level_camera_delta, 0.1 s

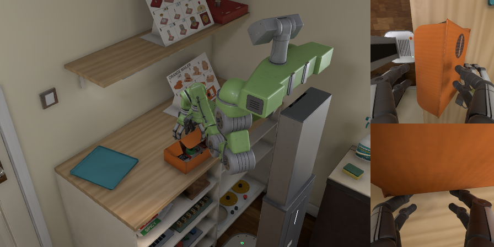R -11 1313 1706, -10 99 -10, -70 -14 -70, 70, tips 19 -43 147, 18 43 146, -18 43 146, -18 -42 146. L 55 1168 1544, -1 100 2, -72 -2 69, 90, tips 18 53 147, 18 -53 146, -18 -54 146, -18 53 146. Base. Camera 1357, 0 58 81, 100 0 0

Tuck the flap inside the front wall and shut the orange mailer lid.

R500500497500500500501t500500500i500500500m500500500 L502518502490501490499t500500500i500500500m500500500r500500500 B500500500
